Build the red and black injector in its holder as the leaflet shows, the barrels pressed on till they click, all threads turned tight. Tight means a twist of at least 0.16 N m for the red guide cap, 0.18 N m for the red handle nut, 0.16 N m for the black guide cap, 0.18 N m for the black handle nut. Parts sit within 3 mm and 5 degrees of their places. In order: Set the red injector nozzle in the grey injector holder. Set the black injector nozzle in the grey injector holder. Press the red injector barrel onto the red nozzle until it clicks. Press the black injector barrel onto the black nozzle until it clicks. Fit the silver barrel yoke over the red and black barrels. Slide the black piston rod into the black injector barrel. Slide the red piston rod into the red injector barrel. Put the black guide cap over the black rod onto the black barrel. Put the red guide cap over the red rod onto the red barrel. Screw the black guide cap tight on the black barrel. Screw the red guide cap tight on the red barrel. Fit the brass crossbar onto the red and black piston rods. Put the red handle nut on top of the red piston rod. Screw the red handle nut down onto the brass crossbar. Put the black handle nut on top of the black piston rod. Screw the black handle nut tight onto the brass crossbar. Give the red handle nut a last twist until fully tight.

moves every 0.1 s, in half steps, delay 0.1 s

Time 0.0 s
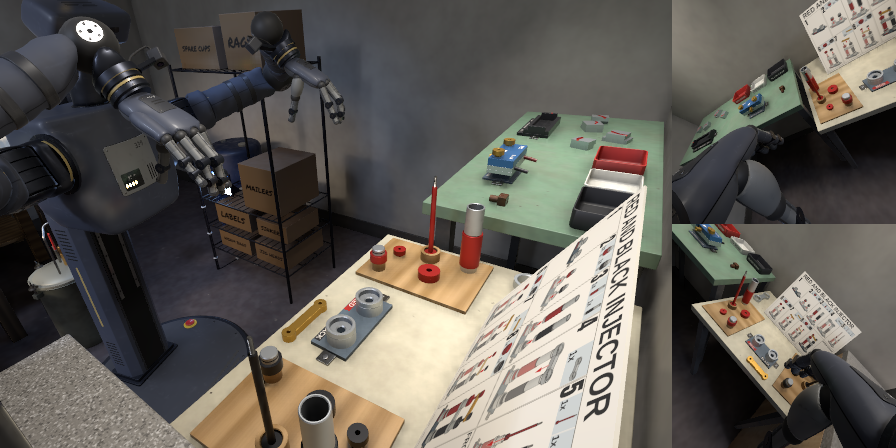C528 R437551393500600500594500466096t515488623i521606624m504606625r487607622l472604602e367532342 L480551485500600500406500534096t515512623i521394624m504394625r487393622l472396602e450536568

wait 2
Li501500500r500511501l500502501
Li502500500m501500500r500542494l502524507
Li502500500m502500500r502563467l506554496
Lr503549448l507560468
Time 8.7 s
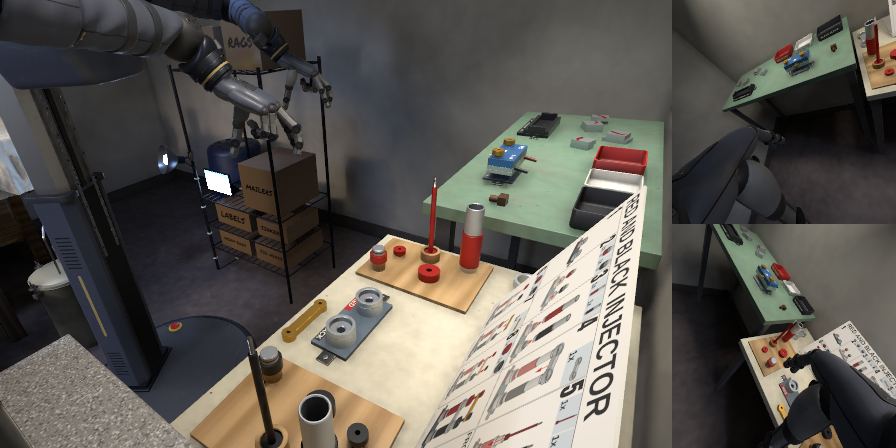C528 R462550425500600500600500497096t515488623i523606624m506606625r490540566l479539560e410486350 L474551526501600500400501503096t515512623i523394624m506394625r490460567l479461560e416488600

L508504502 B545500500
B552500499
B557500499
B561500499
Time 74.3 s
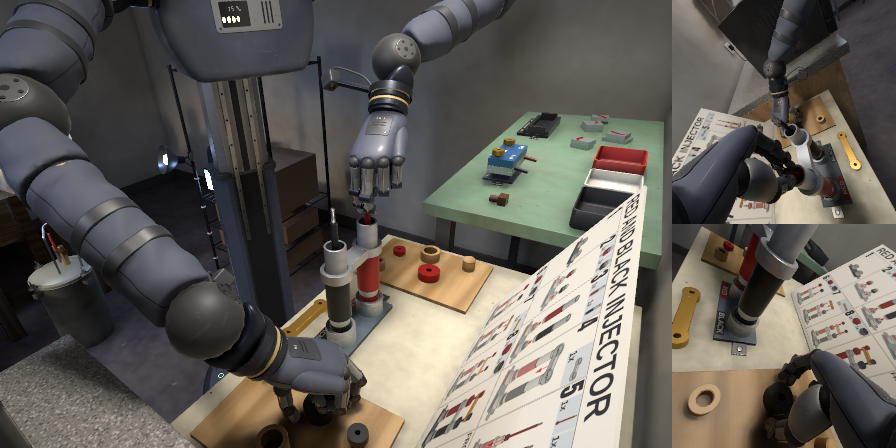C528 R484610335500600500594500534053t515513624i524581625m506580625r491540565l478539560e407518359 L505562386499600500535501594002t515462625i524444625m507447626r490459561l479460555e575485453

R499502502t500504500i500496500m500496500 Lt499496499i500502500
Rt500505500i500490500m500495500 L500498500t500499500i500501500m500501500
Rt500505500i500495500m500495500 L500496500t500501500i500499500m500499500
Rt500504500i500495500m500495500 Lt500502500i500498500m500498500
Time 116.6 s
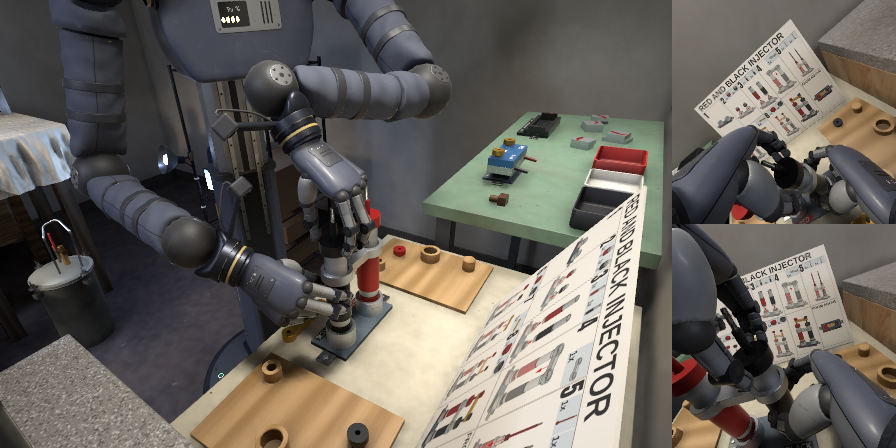C528 R491590368570557543553500415031t516523624i524569625m507569625r490543556l478542551e384557420 L491567369499600500419499559047t515484624i524422625m507422625r490460566l479461559e535531435

L502502501502500499500
L502500501
Lt500499500i500501500m500501500
Lt500495500i500505500m500505500
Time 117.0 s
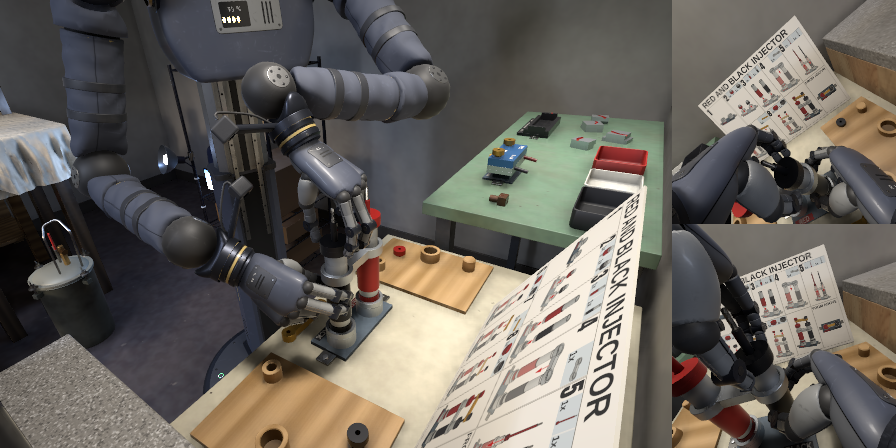C528 R491590368570558543553500415031t516523624i524569625m507569625r490543556l478542551e384557420 L491567369500600500419500558047t515484624i524422625m507422625r490460566l479461559e534531434

Li500505500
L500500500t500496500i500505500m500505500
Rt502528491i498485495m498486495 Lt500497500i499500500m499500500
Lt499500500i500501500m500501500
Lt501487497i499508498m500507498r500500499l500499499
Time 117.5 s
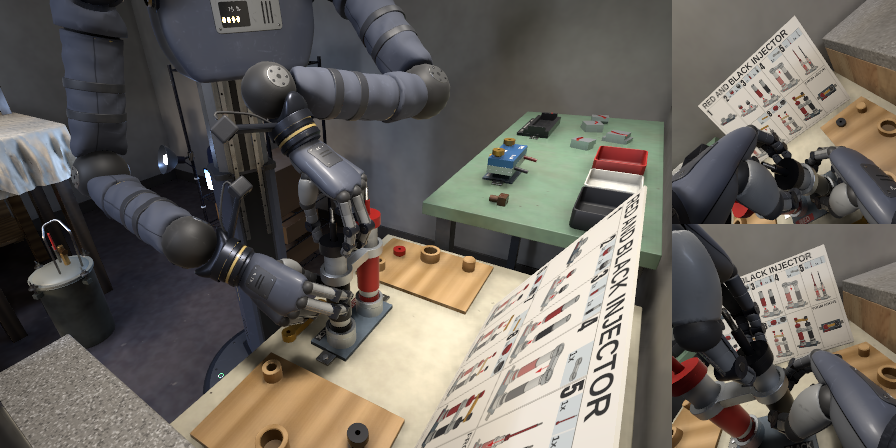C528 R491590368570558543553500415031t516523624i524569625m507569625r490543556l478542551e384557420 L491567369500600500419500558039t515480624i524427626m507426625r490460566l479461559e534531434

Rt502529490i498484495 Lt502474493i499515497m500514496r500500497l501500498
Rt502531489i497483495m500486495 Lt503467489i498518495m499517494l501500497
Rt503532489i497483495m500485495 Lr500500497l501500497
L500502500t503467489i498519495m499518494r500500497
L500504500500530500500l500500498
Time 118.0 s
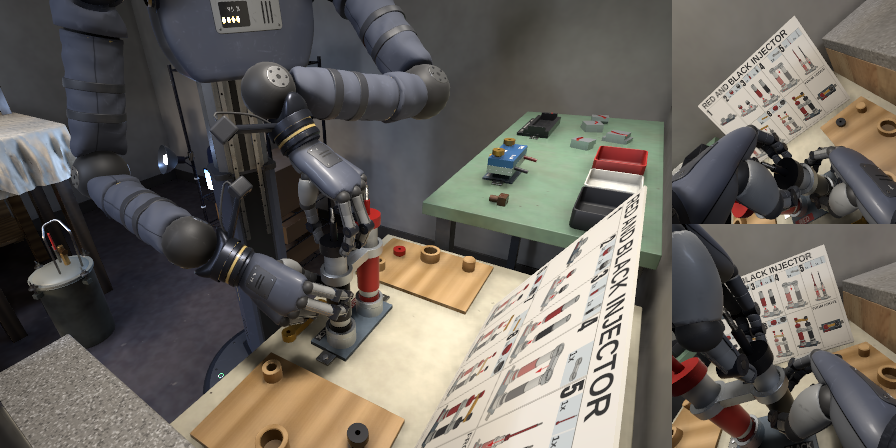C528 R491590368570558543553500415030t516523624i525569625m506569625r490543556l478542551e384557420 L491567369500600500419500558034t516477624i524428625m506427625r491460563l479461557e534531434

Rt502531490 L502504501500578500500t502468489i498518495m500517494r499500497l500500498
L503504503500608500500t502471491i498515496m500514495l500500498e598458543
Rt502530490m499486495 L505504503500616500500t501475493i498513497m500512496r500499497l500499498
Rt502529490i498484495 L503504503501616502500t501478495i498511498m500511497l500499498e588440542
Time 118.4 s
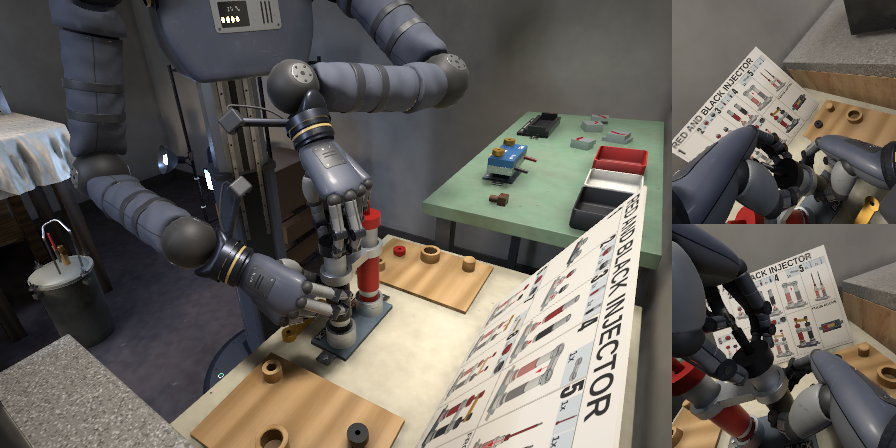C528 R490590368570557543553500415030t516524624i525569625m506569625r490543556l478542551e384557420 L491568369500600500446500584034t515478624i524429625m506428625r490460560l479461554e546526439

Rt502528491 L502504501501614502500t501480495m500510497r500499498
L502504501499604502500t501482496i499510498m500509498r499499498l500499499e553428510
L504504501499588502500t501483496i499509498
L506504500499578502500t501482496i499510498r500499499l500499499e519438482
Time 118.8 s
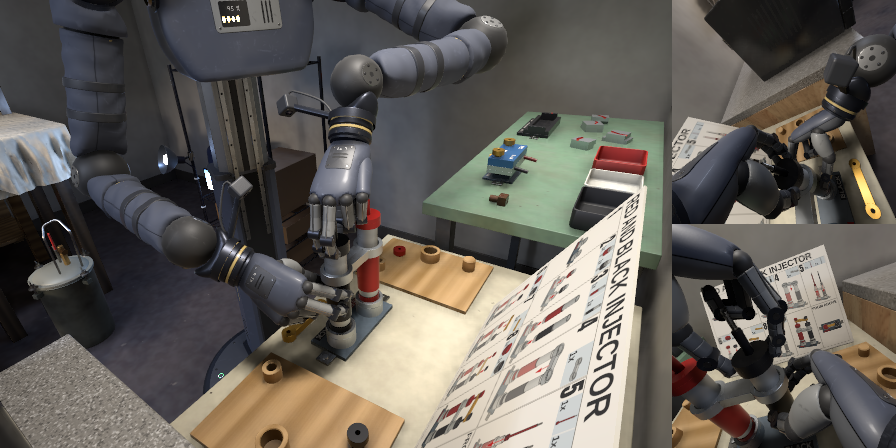C528 R491590368570558543553500415030t516523624i526569625m506569625r490543556l478542551e384556420 L491568369501600500537499593035t515478624i524428625m506428625r490459557l479460552e562512444

Rm500487496 L504504499500574500500t501479494i499512497m500511496r500498499
L504504499500570500500t501477494i499513497m500512496
L502504499502570501500t501476493i498513497
L503504497502574501500t501474493i498514497m500513496
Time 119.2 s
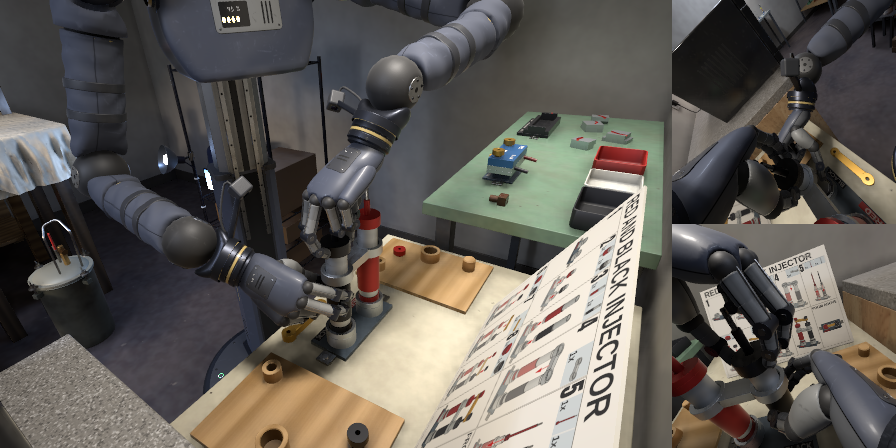C528 R491590368570558543553500415030t516523624i526569625m506569625r490543556l478542551e384557420 L492568369501600500581499559035t515478624i524429625m506428625r490457556l478459551e563501439

L503504497499584502500e456544472
L502504499499596502500
L501504498502606501500t501476493i498513497m500512496
L499504496501614498500t501477494i498512497
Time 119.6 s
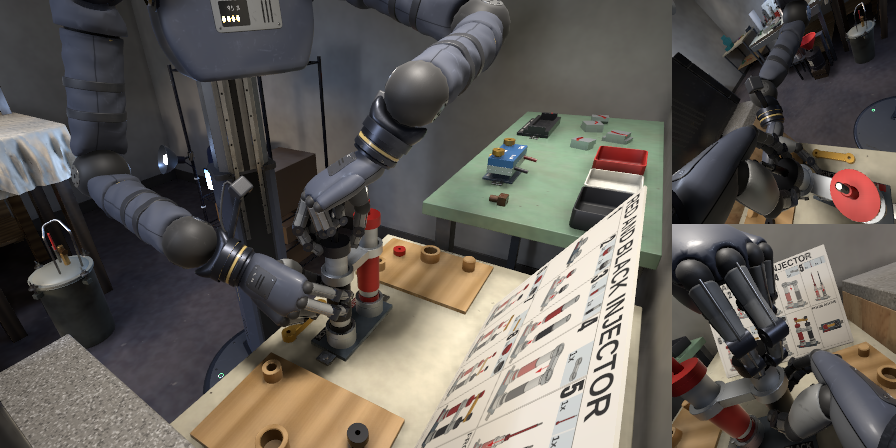C528 R491590368569558543553500415031t516524624i526569625m506569625r490543556l478542551e384556420 L492568369500600499600500499034t515478624i524429625m506428625r490457556l478459551e555507432

L497504497500618500500t501479494m500511496
L497504497502616501500m500511497e398472427
L497502497502582501500t499478494
L499502498501536498500t497474493i499515497m500512497
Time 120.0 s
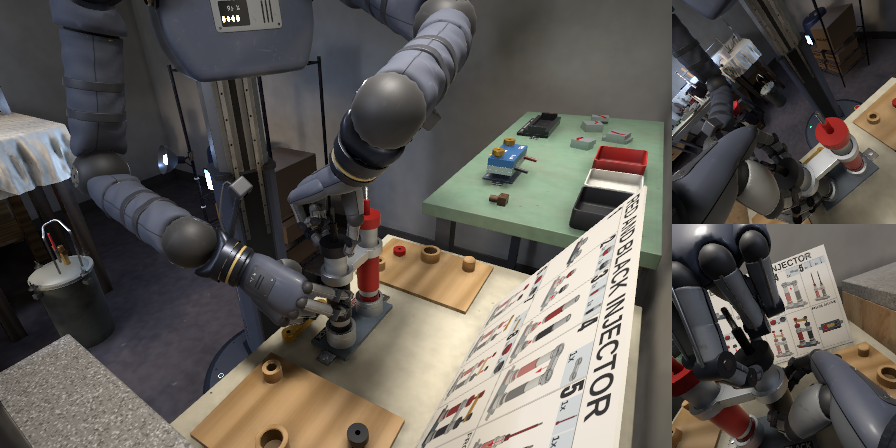C528 R491590368570558543553500415031t516523624i526569625m506569625r490543556l478542551e384556420 L492568368500600500564500423035t518478624i523428625m506429625r490457556l478459551e535503416

Rt500529490 Lt496471491i499517496m500513496
Lt497473492m500511496
Lt497476493i498515496m500509496
Lt498487497i499508498m500505498
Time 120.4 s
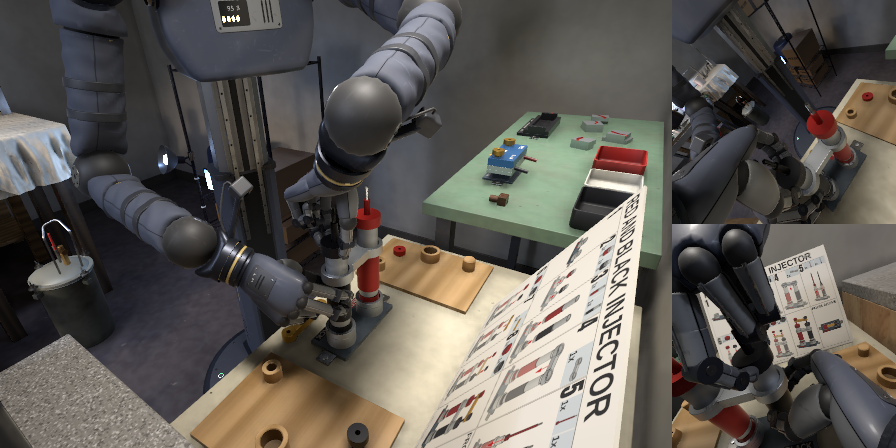C528 R491590368570558543552500415031t517523624i526569625m506569625r490543556l478542551e384556420 L491568368500600500552500415034t517478624i524428626m506430625r490457556l478459551e531502414

L504500501t501499500i500501500m500501500
L506498502500488500500t501501500i500499500m500499500
L504498501500462500500t500502500i500498500m500498500
Rt499528491i496483495 L504500501500444500500t500503500i500497500m500497500e548510528
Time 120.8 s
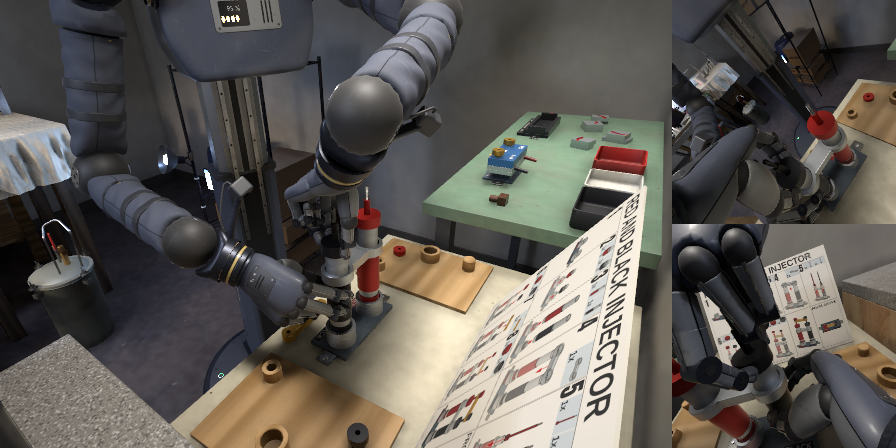C528 R491590368570557543552500415030t517524624i526569625m506569625r490543556l478542551e384556420 L492568368500600500555500417037t517480624i524426626m506428625r490457556l478459551e532502414

L504500501499438502500t500504500i500495500m500495500r500501502l500501501
L502498501499448502500t499504500i500497500m500495500r500502504l500501503
L500498500499474502500t499502500i500499500r500503505l501502506
Rt501529490i498482495m500486495 L498500499500494500500t499501500m500499500r500501506
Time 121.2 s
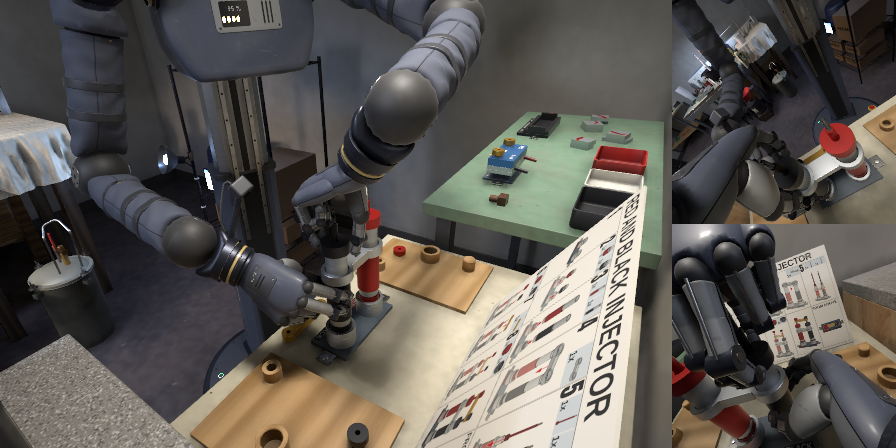C528 R491590368570558543553500415030t515524624i524569625m506569625r490543556l478542551e384556420 L492568369500600500584500446046t517484624i524422625m506423625r490458558l478459552e542505421

Lt499500500
L498500499500500500500m500501500r500499503l500500502
Lr500500502l500500502
Rt500527491i497484495 L502500501t500495500i500505500m500505500r500501503l500500503
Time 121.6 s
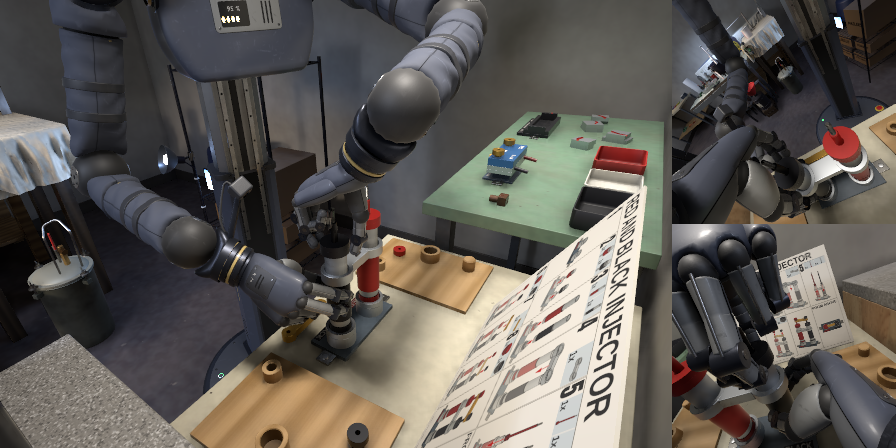C528 R491590368570557543553500415030t516524624i525569626m507569625r490543556l478542551e384556420 L492568368500600500586500449047t515484624i524422626m506422625r490459563l479461557e543505422

Rt500526492m499487496 L504500499
R500504500 L504500499t500495500i500505500m500505500
L504502499t499496500i500501500m500501500
L502502499500512500500t500499500i500502500m500501500l501500500
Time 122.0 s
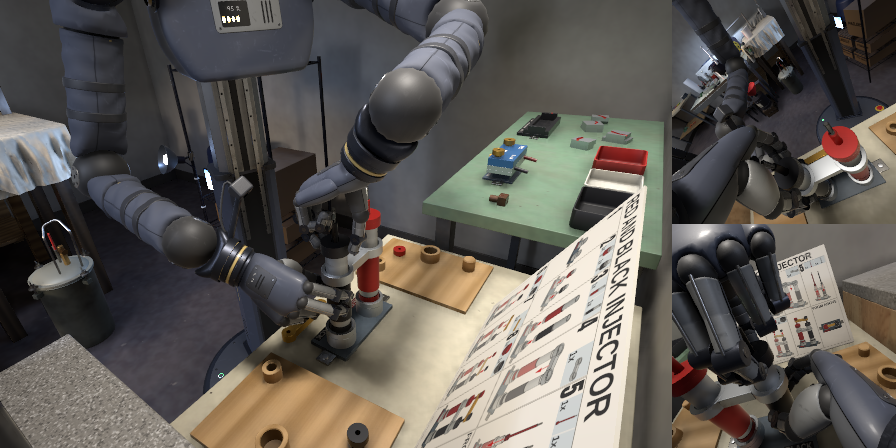C528 R491590368569558543553500415030t515524624i525569626m506569625r490543556l478542551e384557420 L492568368500600500586500449039t516480624i524425626m506426625r490460566l478461560e543505422

L501502498500538500500t501488497i499508498m500507498r500499498l501500498e466488472
L497502495500558500500t502476494i498515497m500513496r500500497
L495502495500564500500t502470490i498518496m500516495r500500497l501500497
L496500499501552498500t499471490r500500497
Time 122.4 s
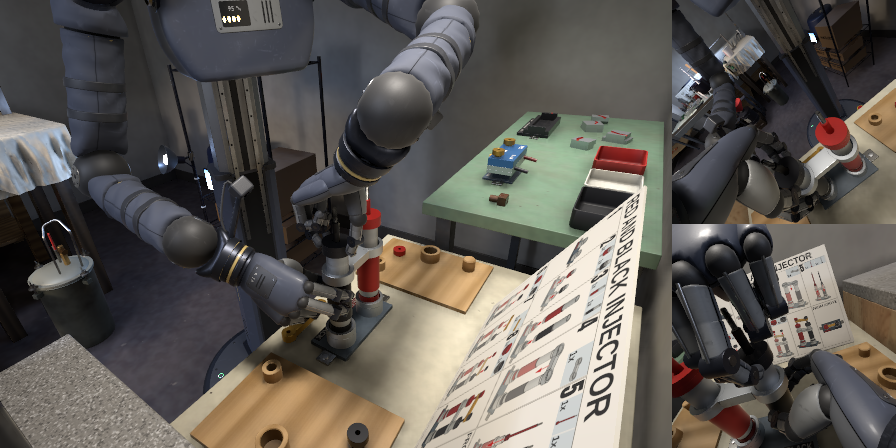C528 R491590368569558543553500415031t516523624i525569625m506569625r490543556l478542551e384556420 L492568368500600500570500429035t518477624i524426625m506427625r490460565l479461558e537503417

L500500500501526498500t496470490i499519495m500515495r500500497l501500497
Lt494471490r500500497
Lr500500497l500500498
Lt493474491i498517496m500513496r500500497l500500498
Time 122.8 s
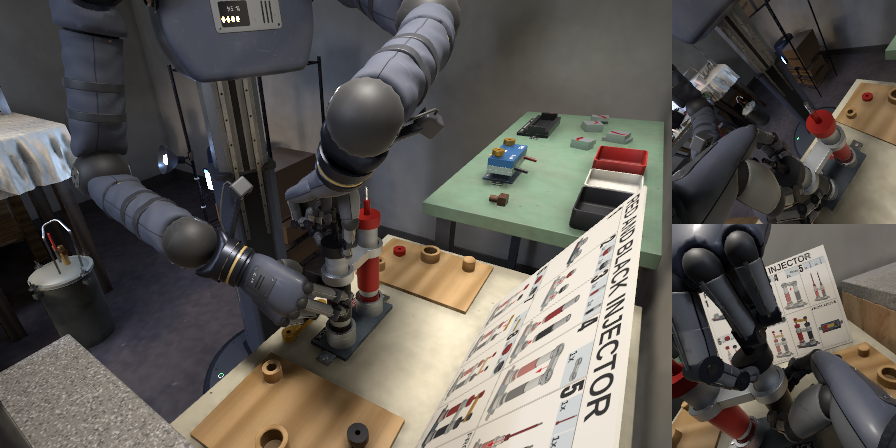C528 R491590368570558543552500415031t517523624i525569625m506568625r490543556l478542551e385557420 L492568368500600500552500415034t521476624i524426625m506429625r490460561l480461555e530502414

Lt496485496i499509498m500507498r500500499l500500499
L504498501t500499500i500501500m500501500r500500501l500500501
Rt498528491m500488496 L505498503500490500500t501501500i500499500m500499500
L504500501500464500500t500502500i500498500m500498500e535500518
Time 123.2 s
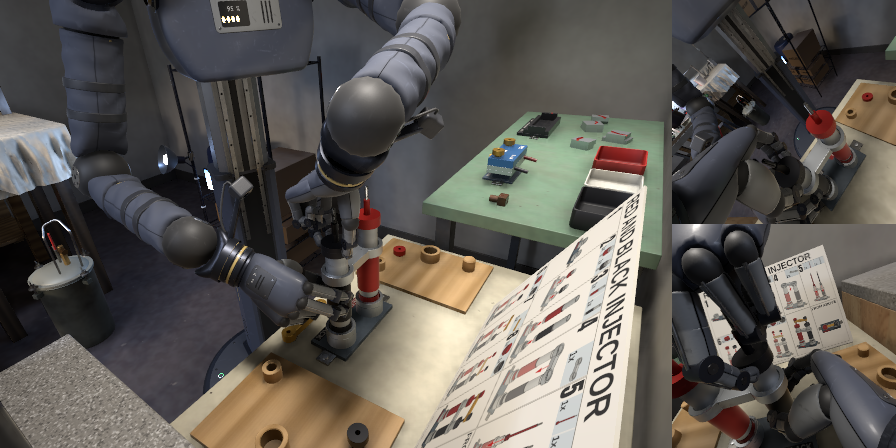C528 R491590368570557543552500415031t517523624i525569625m506568625r490543556l478542551e385557420 L492568368500600500552500415035t521477624i524426625m505428625r491460559l479461554e531502414

L504500501500444500500t500503500i500497500m500497500r500500501
L504498501500436500500t499506500i500495500m501496500r500500502l501500501
L502500501499448502500t497505500m501497500l500500502
L499500502499474502500t496503500i500498500m501497500r500500502l500501502
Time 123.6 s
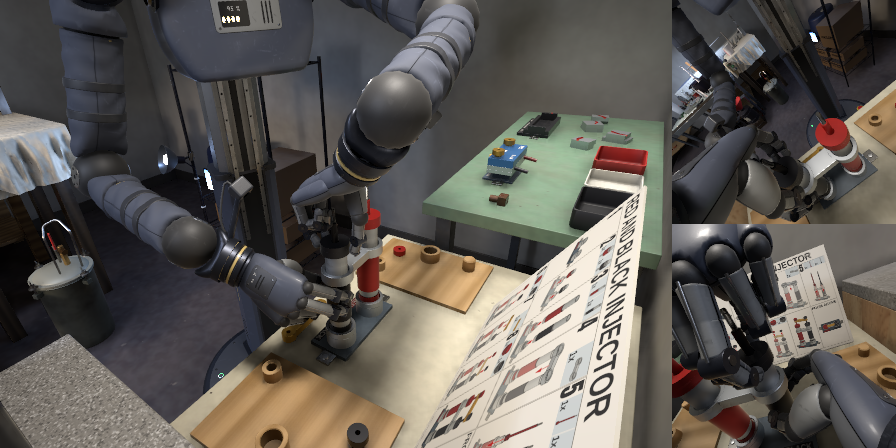C528 R491590368570558543553500415031t515523624i525569625m506568625r490543556l478542551e384557420 L493568368501600500579500439044t521481624i524422625m505423625r491460561l479461555e540503419

Lt496501500i500502500m501500500r500500502l500500502
Lr500500502l500500502
L499500498500500500500t498500500m500501500
Lt499495500i500505500m500505500r499499502l500500502
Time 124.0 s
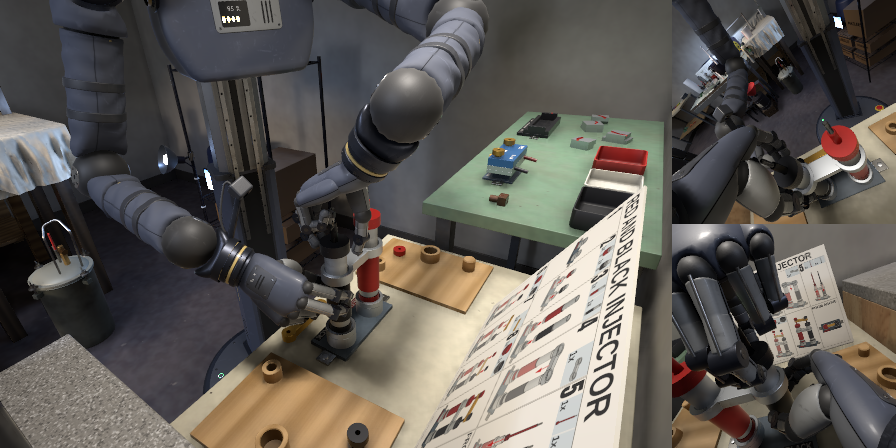C528 R491590368569558543553500415031t515523624i525569625m506568625r490543556l478542551e384557420 L492568368500600500586500449048t516484624i524421626m507422625r491460564l479461558e543504422

Rt500527492m500488496 L500500500i500505500m500505500
R500506500 Li500502500m500505500
Lt500496500i500499500m500500499
Lt500499500i499502500m500502500
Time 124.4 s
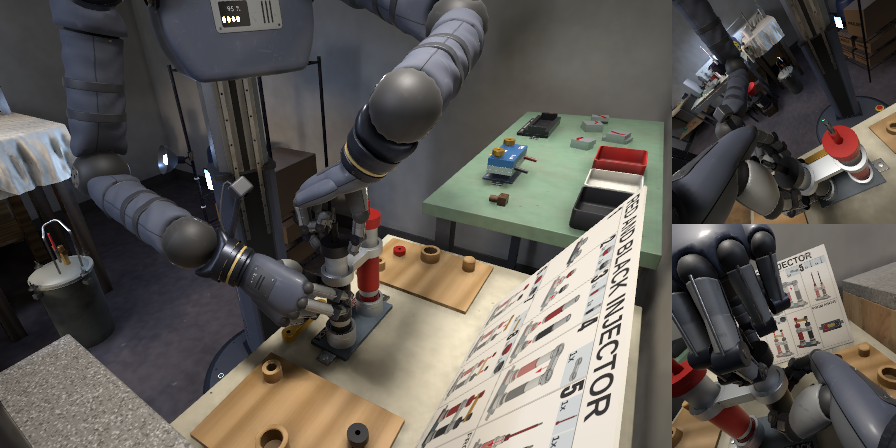C528 R491590368569558543553500415031t515523624i525569625m507568625r490543556l478542551e384557420 L492568368500600500586500449040t515480624i524425626m507426626r490460566l478461560e543504422

Lt500488498i499508499m500507498r500500498l501500498
Lt501483496i499511498m499510497r500500497
Lt501481495i499511498m499511497l501500497
Lt502480495i499512498r500500497
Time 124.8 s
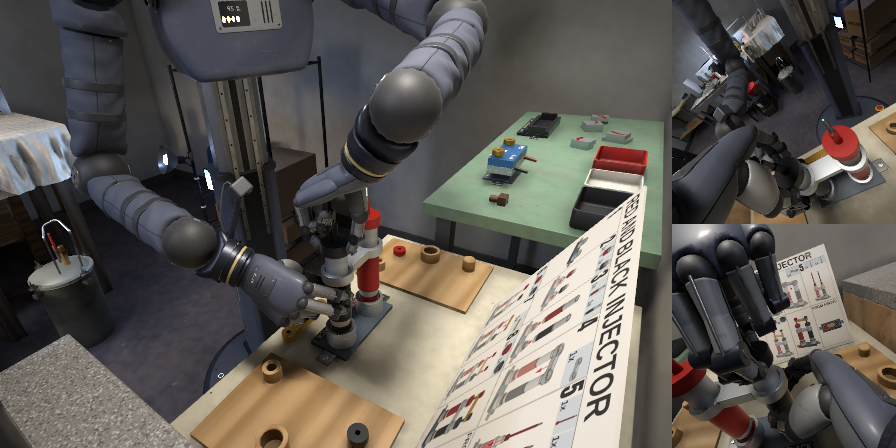C528 R491590368569557543553500415031t515523624i525569625m507568625r490543556l478542551e385557420 L492568368500600500586500449035t515477624i524426625m506427625r490460563l479461558e543504422

Lt502478494i499514497m500513497r500500497l501500497
L501502498500512500500t502477493m500513496
L501502498500538500500r500500497l500500498
L499502498500558500500t502476493i498515497l500500498
L497502497500564500500t500474492i498516497m500513496r500499497l500500498e442482462
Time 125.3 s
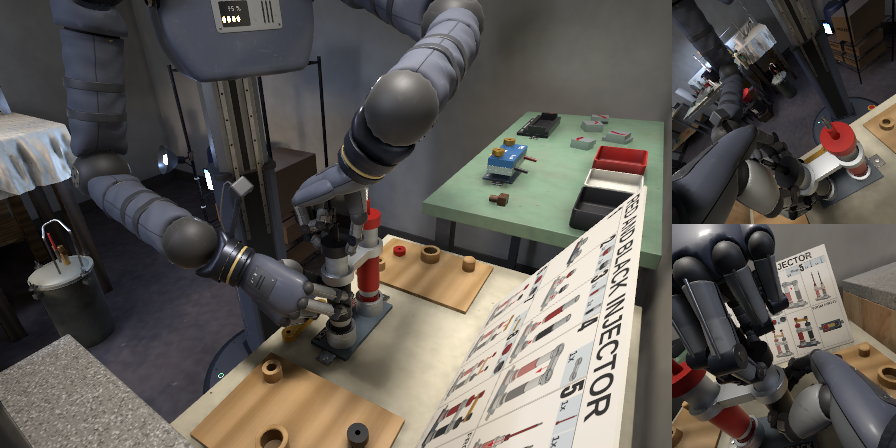C528 R491590368569558543553500415031t516523624i525569625m507568625r490543556l478542551e385557420 L492568368500600500582500442034t516477624i524426626m506428625r490460561l479461555e540504419

L497502497501552498500t497472491i498518496l500499498
Rt498529490 L501500498501526498500t494474492i499517496m501510497
Lt492476493i499517496r500499499l500499499
Rt498531489i497484495 Lt491478493i499516496m501509497l500499499
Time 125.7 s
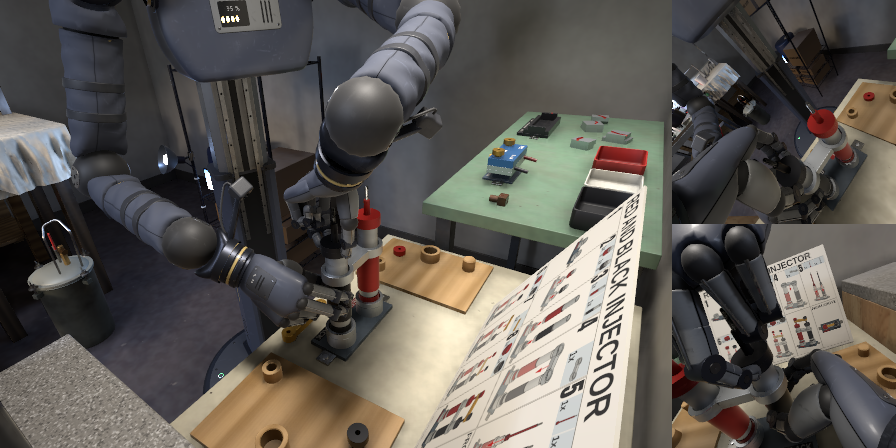C528 R491590368570557543552500415031t517522625i525568625m507568625r490543556l478542551e385557420 L491568368500600500553500415033t522476624i523425626m505430625r490459557l479460552e530501413

Ri497483495m499488496 Lt491480494i499514497m501508498r500499499l500499499
Rt498531489 L500500500500496500500t495489498i500508499m500504499
L502500501500486500500t501499500i500501500m500501500r500501500l500501501
R499504502t497530490 L506500502500484500500t502501500i500498500m500499500r500501501l500501501
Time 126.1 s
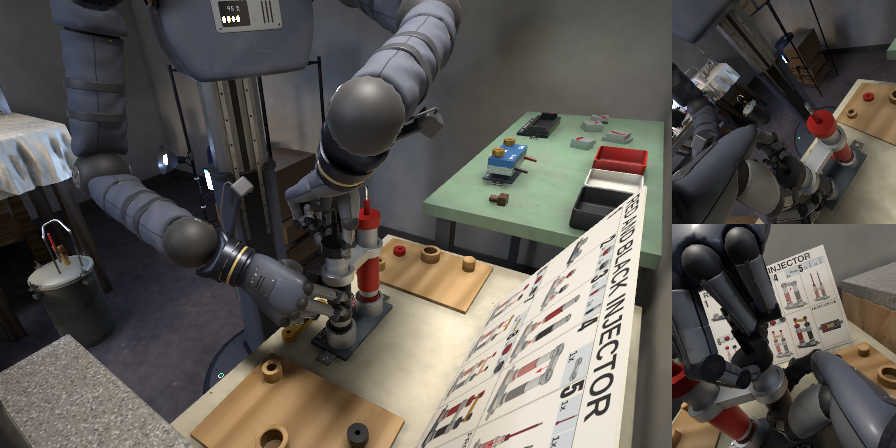C528 R491590368570557543552500415031t517523624i524569625m506568625r490543556l478542551e385557420 L492568368500600500554500416035t519477624i524426626m506430625r490458556l478459551e531502414

L504500501498490499500t502502500i500497500m500498500
L502500501t501503500i500497500m500497500
Rt498528491i498484495 L500500500500500500500t499507500i500494500m500493500r500500502l501500501
L500500500t497508500i500495500m501491500r500502503l501501504
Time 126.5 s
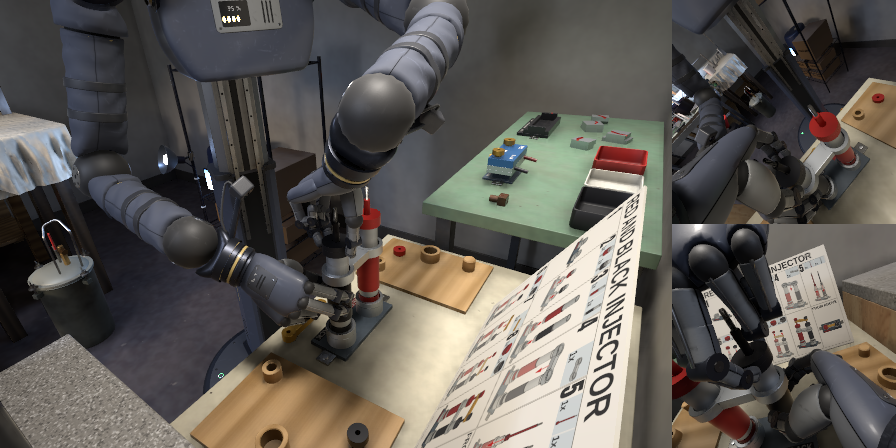C528 R491590368570557543552500415031t515523624i524569625m506569625r490543556l478542551e385557420 L492568368500600500561499420040t521480625i524422626m505426625r490459557l478460552e534502415

Lt496506500i500498500m501492500r500501505l501501503
Rt499527492m500488497 Lt496503500i500501500m501497500
Rt499515496i498491498m500493498 L500492500m500501500l500500502
Rt500501500i500499500m500499500 L500472500t498500500r500500502
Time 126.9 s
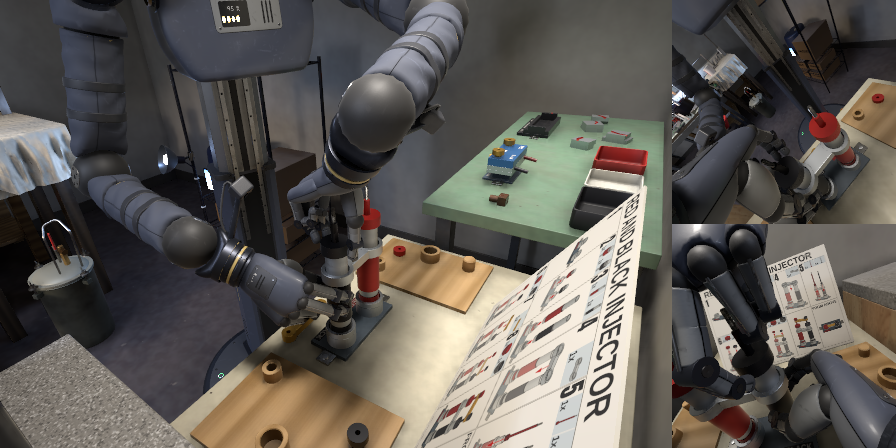C528 R491590368569558543553500415031t515523624i525569625m506569625r490543556l478542551e385556420 L492568368500600500560500420054t517487625i524418626m506417625r490460562l479461555e534502415

R500502500t500499500i500501500m500501500 L501456498m500501500r500500502l500500502
Rt500498500i500502500m500502500 L500448500r500500502l500500502
R499500502t500497500i500503500m500503500 L500442500r500500502
R499498502t500494500i500507500m500507500r500499502l500499501 L500434500l500500502e513464497
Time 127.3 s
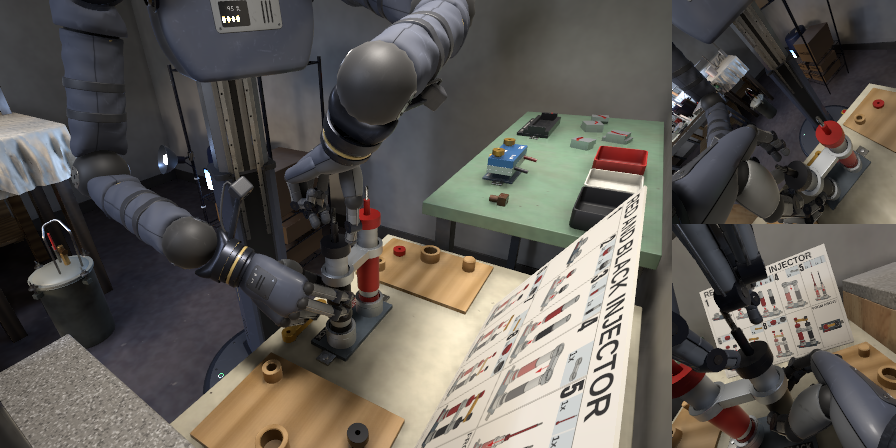C528 R491590368569558543553500415035t515521624i525571626m507571626r490543556l478542551e385556420 L492559368500600500560500420053t515487625i524419626m506419625r490460564l478461558e536499415

Rt500491500i499510500m500510500r500499504l500498504 L502426501502496501500r500499501e515460498
R500498500t500494500i499507500m500507500r500497504l501497504 L503426503504490499500e516464500
Rr500499505l501499505 L504442507509476498500
L510474511515454498500
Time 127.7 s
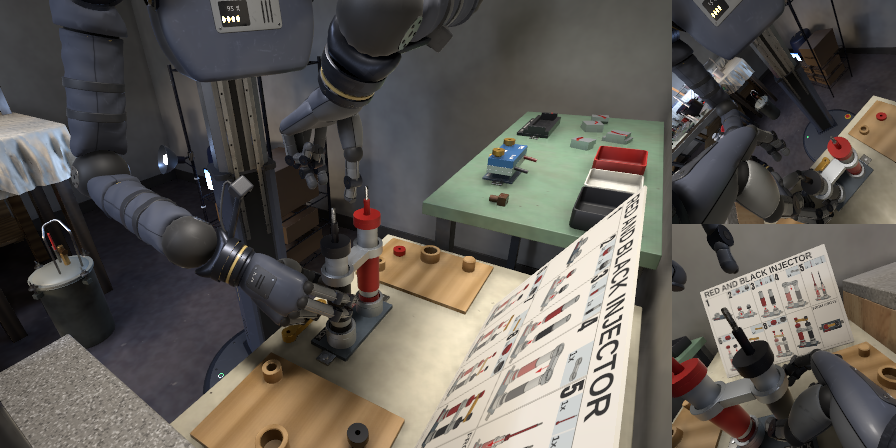C528 R491590368569558543553500415052t515513624i524580626m507580626r490541559l478540554e384557420 L492544368500600501563500423053t515487625i524419626m506419625r490460566l478461560e539491415

Rr500500502l500500503 L515502512521440497500
Rr500500502 L517512513523438498500
R495494497r500500502l500500502 L517514515521438497500e544514537
R480484488r500500502 L517512515521438497500e548512544
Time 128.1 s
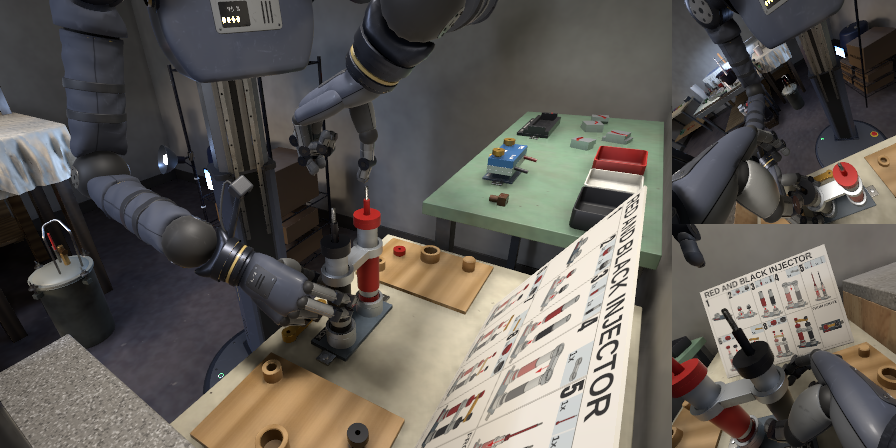C528 R491590368569558543553500415053t515512624i524581626m507581626r490540563l478539558e384557420 L495541371499599515589508455053t515487625i524419626m506419625r490460566l478461560e547493420

R471468484r500500502 L516514517521436497500e548512544
R473450484 L514514516521436497500e549512550
R477436486 L519512515521438499500e548510554
R479428486 L521512516520438501500e546510558
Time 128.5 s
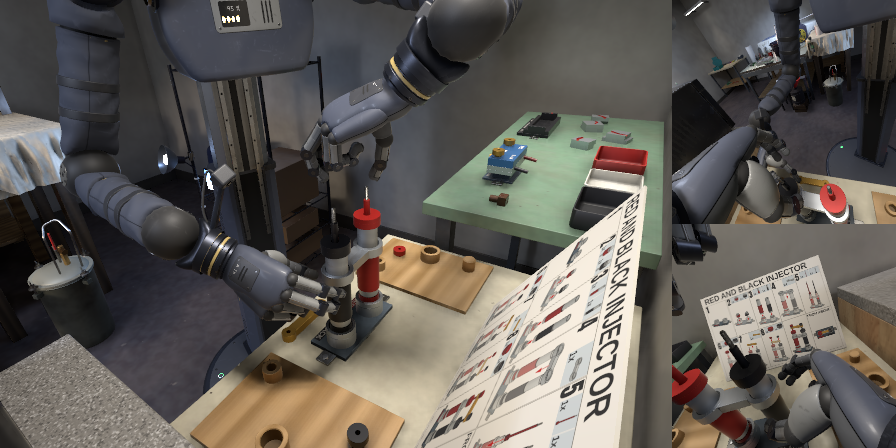C528 R486583365569558543553500415054t515512624i524581626m507581626r490540566l478540559e380555418 L498544375491595529600509503053t515487625i524419626m506419625r490460566l478461560e558495430

R489430489498490499500 L520512518520436503500e547510564
R503438490492468500500e499484434 L518512517519436507500e545508570
R514454493485450500500e514478410 L518514519516436510500e544508576
R524472494481440501500e532474405 L520516518513436512500e540506583
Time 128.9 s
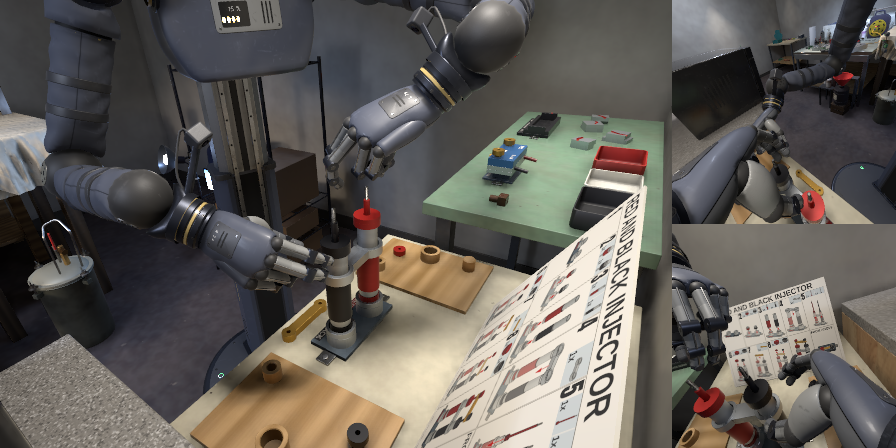C528 R483569363566559546558499418054t515512624i524581626m507581626r490540566l478540559e377553410 L502546378475591535589507545053t515487625i524419626m506419625r490460566l478461560e568497444

R530482498481436501500e550474408 L521516520513436514500e535506586
R532482503481436501500 L521514522510436517500e530504587
R532484504481436501500 L520512524507438521500e526502588
R532484504481436501500 L518512524504438522500e521496584
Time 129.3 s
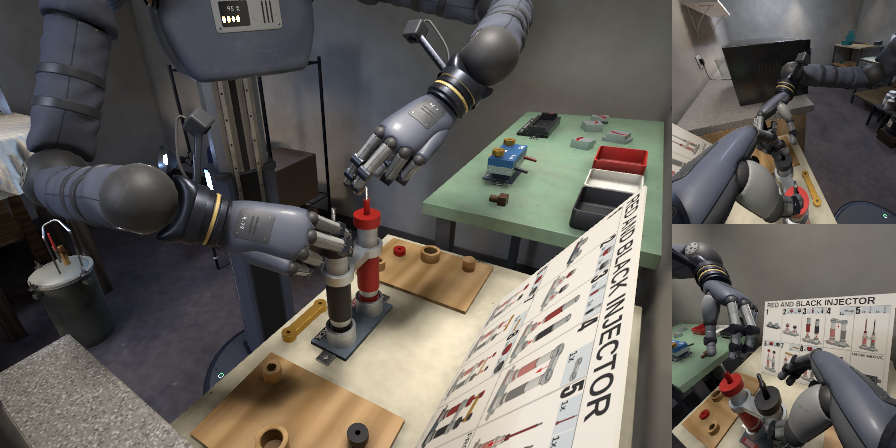C528 R487564362540567563588491453054t515512624i524581626m507581626r490540566l478540559e387547390 L505549382451583526556508582053t515487625i524419626m506419625r490460566l478461560e576498463

R528486503483442502500 L515514521504444518500
R520488501485456500500 L512510516503456513500
R514492502490468499500 L510506511501466511500
R512492503492472500500 L508506508501470511500
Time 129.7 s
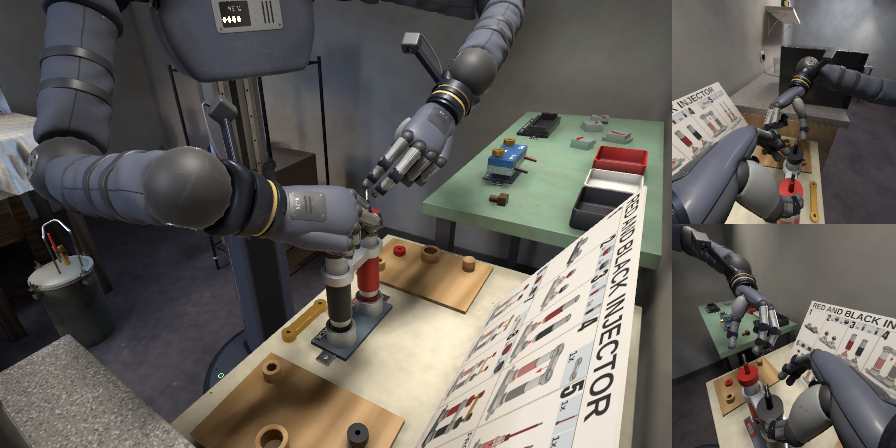C528 R493561364510576565599488499054t515512624i524581626m507581626r490540566l478540559e403539377 L508552386433575503514509599053t515487625i524419626m506419625r490460566l478461560e580496478

R514492504491472502500 L506506510501472511500e504484516
R514494502491476502500 L504504509502476509500e500504523
R512496503494480500500 L502504509502480509500e494530531
R509496505494480498500 L504506509502482507500
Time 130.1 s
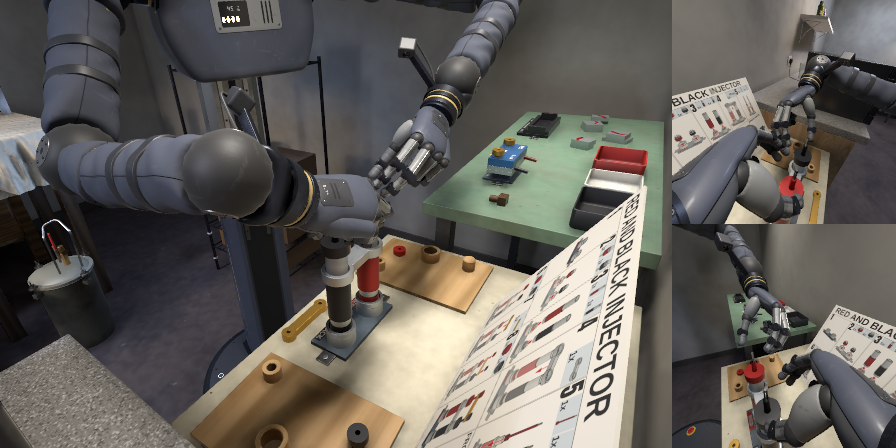C528 R495559364494580559597490523054t515512624i524581626m507581626r490540566l478540559e412534372 L510553388429569486489509599053t515487625i524419626m506419625r490460566l478461560e580494482

R507494504494480498500 L504504507502482507500
R508494502494480500500 L507504506500480506500
R510496503494480500500 L504506507500480506500e481542538
R511494505492474498500e530466479 L506510510502474509500e476546543
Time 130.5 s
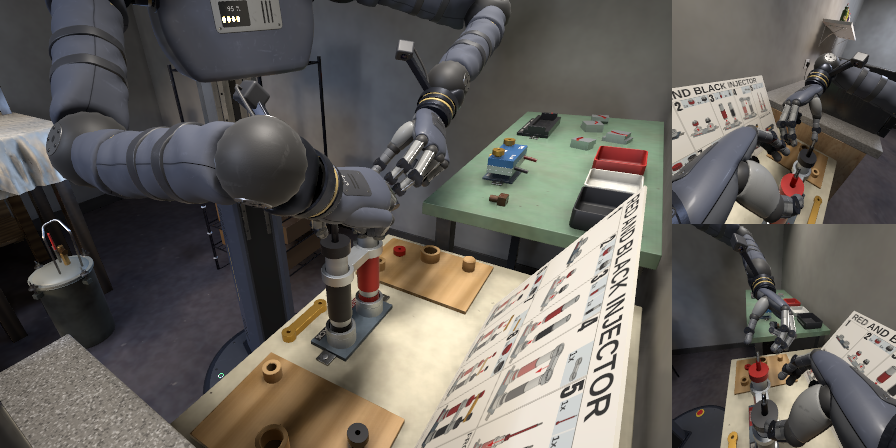C528 R497558364486583554592490539054t515512624i524581626m507581626r490540566l478540559e418530370 L511554389427565477475507597053t515487625i524419626m506419625r490460566l478461560e577504492

R516490509490462497500e539448471 L507516512503464513500e467558553
R516488510491454495500e552440475 L508524517503458513500e460562556
R517486515489446493500e561436481 L507540514501466511500e459556543
R518484519490438491500e567432489 L504558507500480506500
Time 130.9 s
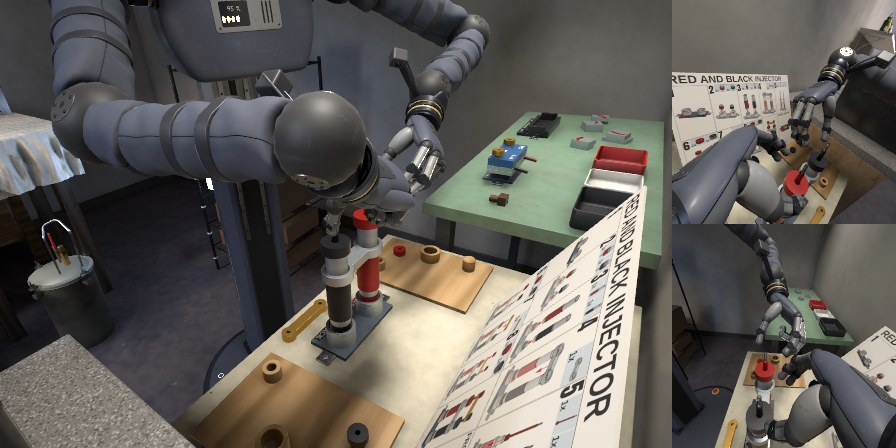C528 R500556365474586543578492563054t515512624i524581626m507581626r490540566l478540559e427520365 L512557391430560460451501587053t515487625i524419626m506419625r490460566l478461560e571515502

R515484521493434488500e568438500 L501566502499492504500
R511486520495434486500e561446510 L500564500
R508486523498436483500e553454512 L500562500
R505484526501436482500e542458511 L498558499
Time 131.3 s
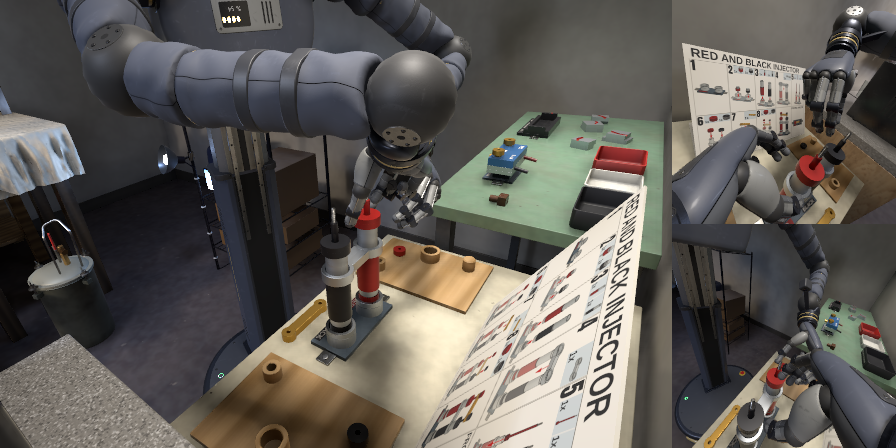C528 R503553369466591522538492592054t515512624i524581626m507581626r490540566l478540559e442507365 L513570392432557454443500582053t515487625i524419626m506419625r490460566l478461560e563525506

R501484527503436482500e537458508 L492548498
R501486527503436480500e532456504 L489538495
R501486527505436481500e525462507 L488534491
R501486527505436483500e522474510 L484532490
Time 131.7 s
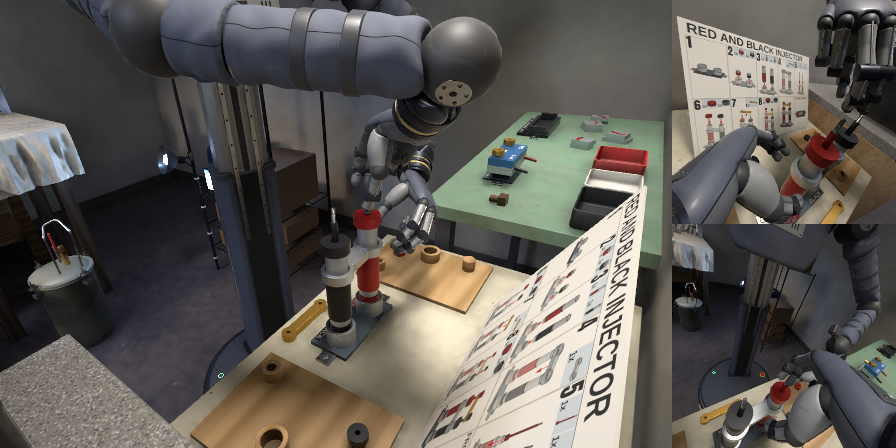C528 R504550374472596508488489599054t515512624i524581626m507581626r490540566l478540559e450497366 L512581392432557454444500583053t515487625i524419626m506419625r490460566l478461560e558531505

R501486527505436483500e514482510 L481528487
R499486527505436481500e510474503 L479522486
R499486527505436481500e506472500 L479518486
R500486525505438483500e508474500 L480514488
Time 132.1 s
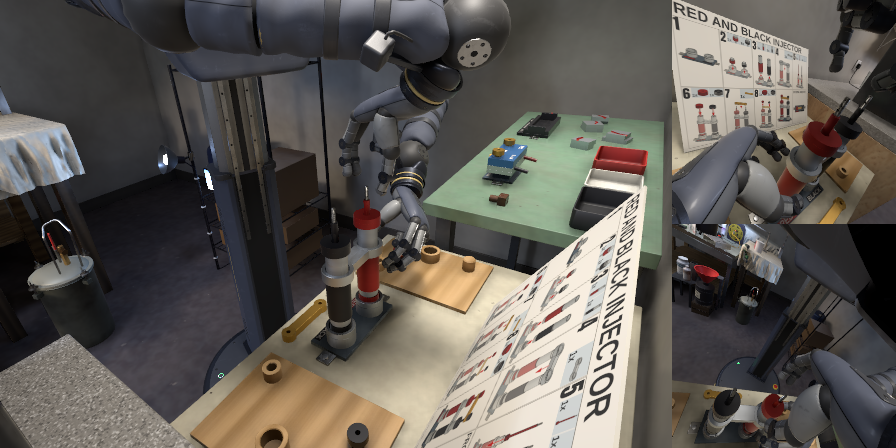C528 R504548379482598501446490584054t515512624i524581626m507581626r490540566l478540559e453491368 L509587389432557454444500583053t515487625i524419626m506419625r490460566l478461560e554537503

R500498525505440483500 L488508492
R500516523504444485500
R501538513503464490500
R501554504503486497500
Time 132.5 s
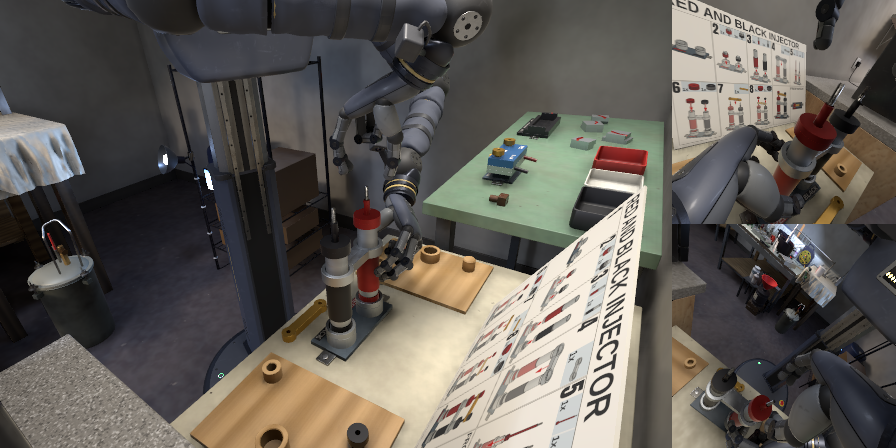C528 R505547385497600499413498549054t515512624i524581626m507581626r490540566l478540559e454488368 L505590387432557454444500583053t515487625i524419626m506419625r490460566l478461560e551539501

R499562502502496499500
R498562499
R498554499
R499544502
